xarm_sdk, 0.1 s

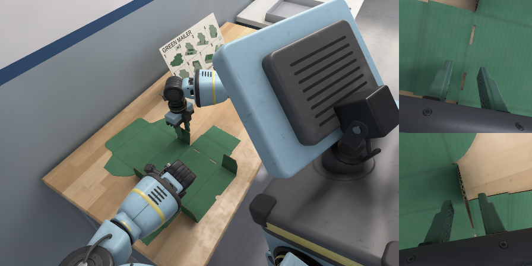R 622 -102 61, -14 0 -99, 3 -100 0, 36. L 485 135 55, 37 -2 -93, 1 -100 2, 36. Base. Camera 134 380 834, 42 -51 -75, -77 -64 0
right.set_servo_cartesian([622.5, -102.1, 61.1, 180.0, 8.3, 1.6])
right.set_gripper_position(278)
left.set_servo_cartesian([485.1, 134.8, 54.6, 178.7, -21.7, 0.9])
left.set_gripper_position(276)
base.move(0.0, 0.0, 0.0)

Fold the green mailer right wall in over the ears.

right.set_servo_cartesian([622.0, -102.8, 61.4, 179.6, 8.3, 1.4])
left.set_servo_cartesian([435.3, 132.3, 51.0, 179.9, -29.9, 0.8])
base.move(0.0, -0.2, 0.0)
